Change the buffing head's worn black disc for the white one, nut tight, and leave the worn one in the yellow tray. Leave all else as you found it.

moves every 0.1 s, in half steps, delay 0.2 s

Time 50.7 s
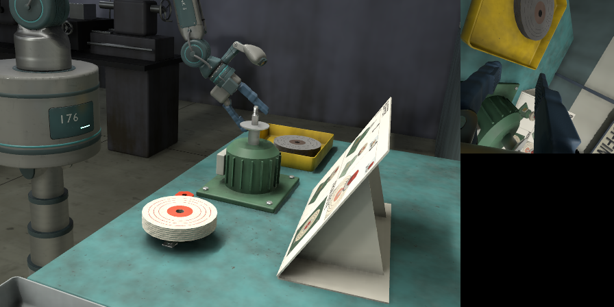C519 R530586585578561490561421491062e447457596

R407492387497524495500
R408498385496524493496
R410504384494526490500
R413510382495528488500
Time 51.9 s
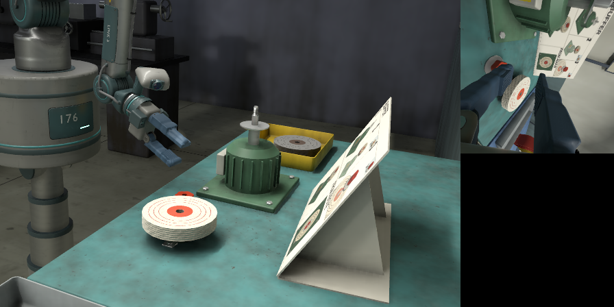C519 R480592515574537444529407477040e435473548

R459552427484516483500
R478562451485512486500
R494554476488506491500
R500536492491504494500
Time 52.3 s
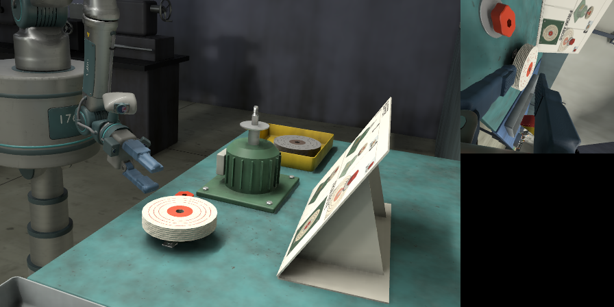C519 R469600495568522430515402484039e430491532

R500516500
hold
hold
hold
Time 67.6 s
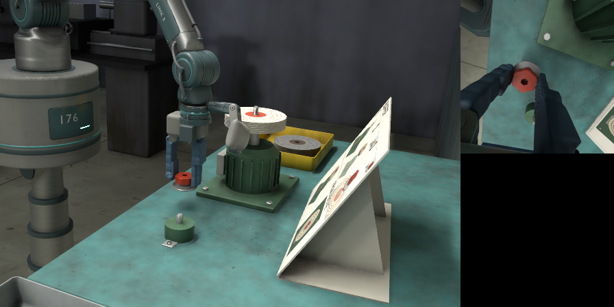C519 R488606508500600500593500464043e437472551

R518396536501404502500
R519414540501392502500
R519430540499386502500
R521436539500386500500
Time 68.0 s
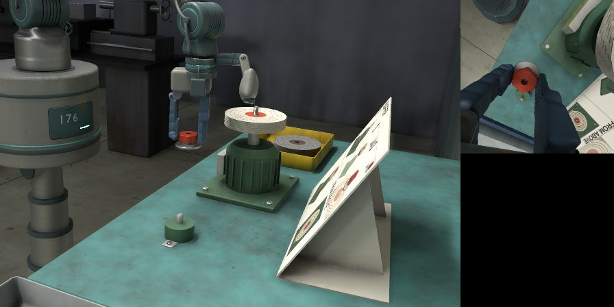C519 R490582512500600500600500505043e431458559

R521442537502386501500
R524450535501388502500
R525460529499388502500
R526468527500386500500
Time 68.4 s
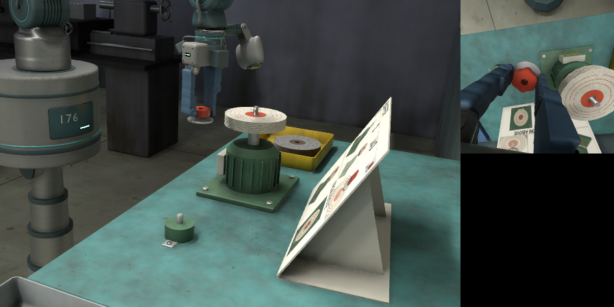C519 R495569520500600500566500575043e429451566

R526474525500386500500
R528478526500386500500
R531484525499386502500
R531488523499386502500
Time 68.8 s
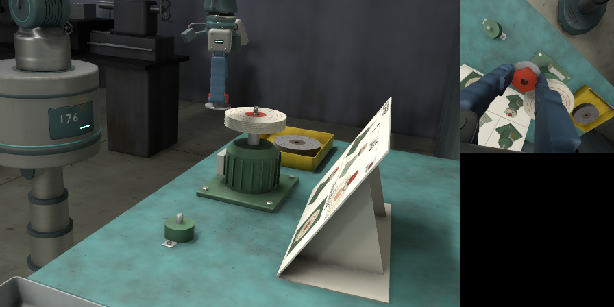C519 R500563525500600500493500600043e430450570

R532492521499386502500
R530494520500388500500
R530496518498388499500
R532498519498388499500
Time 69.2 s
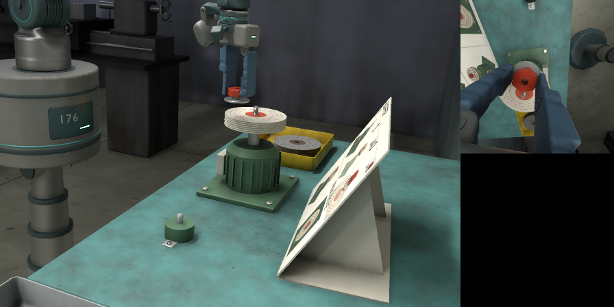C519 R507561530499600500423499564043e433452572

R532498519498390499500
R530500518500394500500
R525504515500408500500
R517512513500428500500
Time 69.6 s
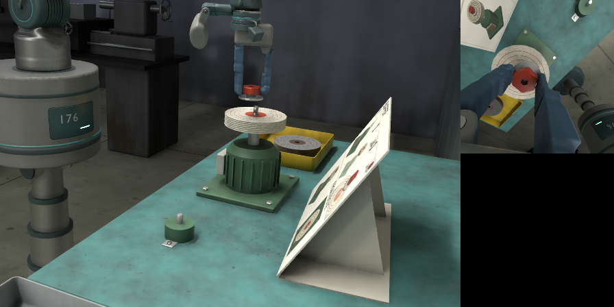C519 R514561534499600500400499492043e437454573

R509518506501456498500
R503520503501480498500
R498512501
R498504501500498500500
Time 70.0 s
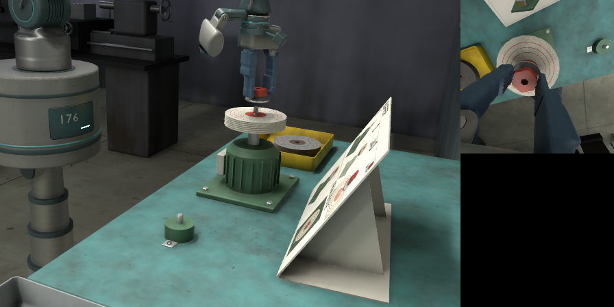C519 R518564536499600500418499443043e441458574

hold
hold
hold
hold
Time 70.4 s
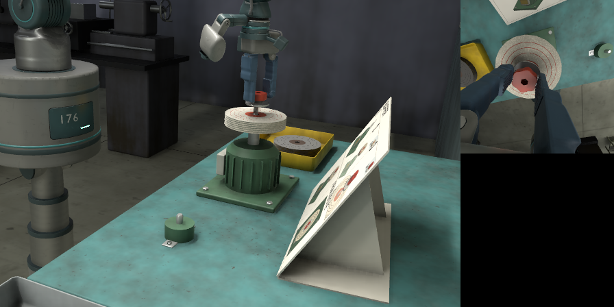C519 R519566536499600500419500441043e441458573

hold
R496496499
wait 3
R494500500499498498500
R492504500
R492506500
R496506499
R498506501
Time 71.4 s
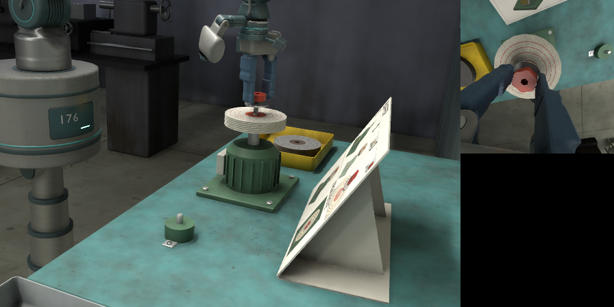C519 R518567536500600500420500440043e441458574

R498504501
R498502501
hold
hold
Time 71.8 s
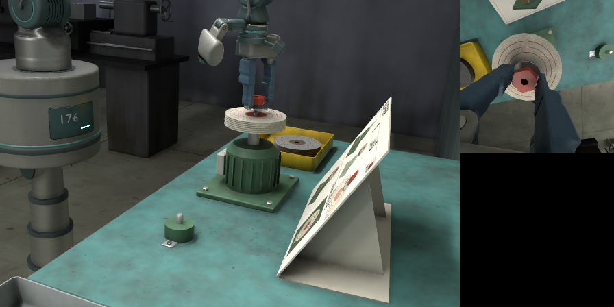C519 R518568536500600500420500440043e441458573

hold
R496500499
R496504501
R496510501
R498508501500504500500
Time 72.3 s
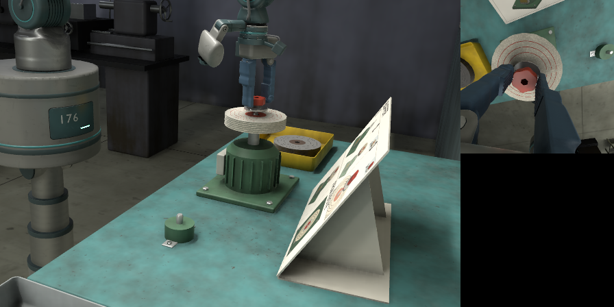C519 R518569536500600500420500440043e441459573

R495504505500524500500
R492502508501550498500
R490502516502584499500
R491502520502610499500
